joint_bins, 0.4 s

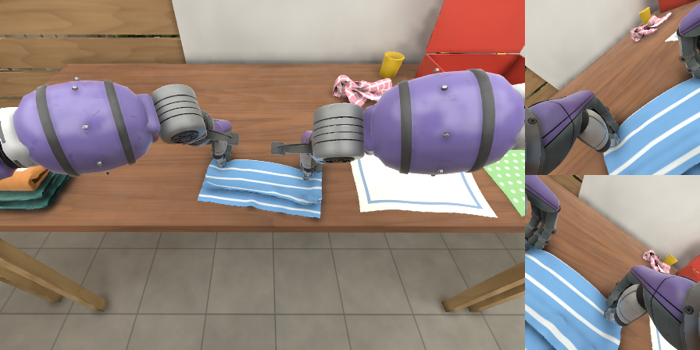R joints 125 36 -112 109 -136 68 -86, 563 -100 16, 1 0 -100, 99 -10 1, 5, tips 16 38 124, 21 57 125, 4 58 125, -12 58 122. L joints 111 38 -93 98 46 -60 63, 602 90 15, 0 -1 -100, -98 18 -1, 5, tips 15 -38 124, 21 -57 125, 4 -58 126, -13 -58 121. Torso joints 331. Base. Head 0 49. Camera 190 0 428, 66 0 -75, 0 -100 0

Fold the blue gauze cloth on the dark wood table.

129 135 126 139 124 124 124 18 128 127 128 128 128 128 128 128 128 128 128 128 128 135 124 153 116 110 155 21 129 128 128 128 128 128 128 128 128 128 128 128 128 128 128 128 128 128
